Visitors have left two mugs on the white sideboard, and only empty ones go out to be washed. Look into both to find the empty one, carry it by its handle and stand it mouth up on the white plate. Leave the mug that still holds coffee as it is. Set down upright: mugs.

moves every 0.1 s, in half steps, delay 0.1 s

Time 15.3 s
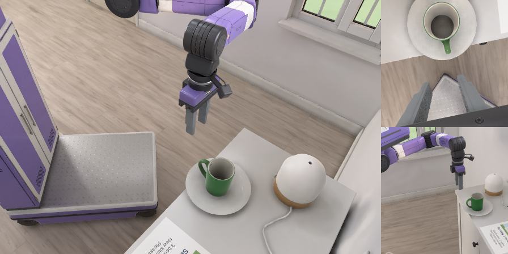C547 R513654388500600500440500420045e543600466

hold
hold
hold
hold
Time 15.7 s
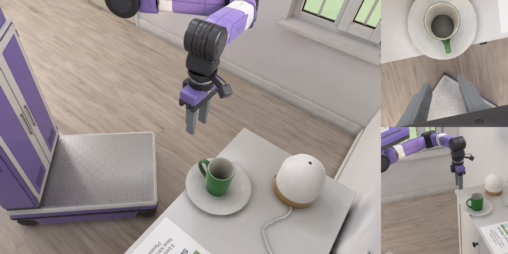C547 R513654388500600500439500420045e543600466

hold
hold
hold
hold
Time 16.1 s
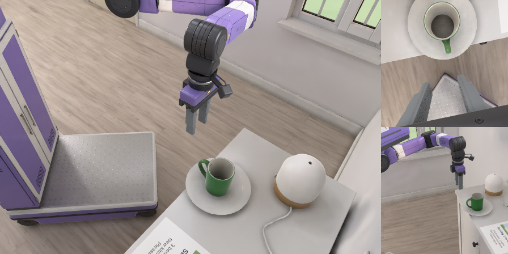C547 R513654388500600500439500420045e543600466

done
